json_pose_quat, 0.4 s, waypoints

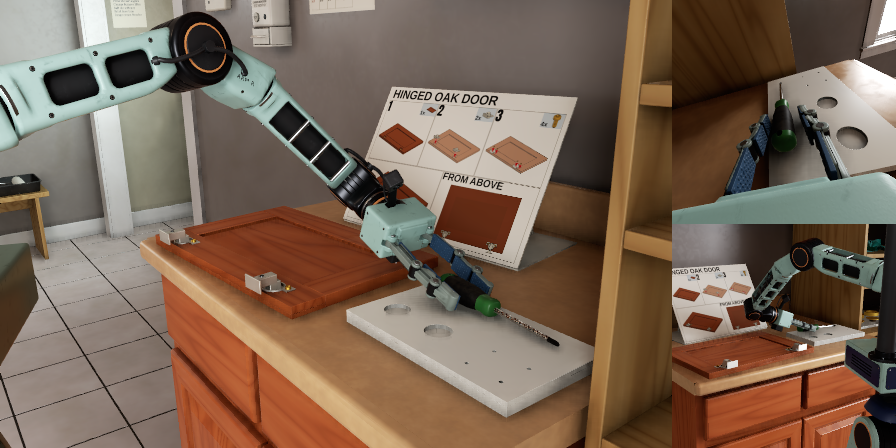R 653 82 39, 32 -88 -35, -94 -35 1, 50. Base. Camera 319 -657 378, 20 93 -29, 98 -22 -3
{"arm": {"position": [0.653, 0.082, 0.039], "rotation": [0.328, 0.676, -0.468, 0.464], "gripper": 0.050}, "base": [0.000, 0.000, 0.000]}

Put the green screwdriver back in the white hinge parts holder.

{"arm": {"position": [0.652, 0.085, 0.049]}}
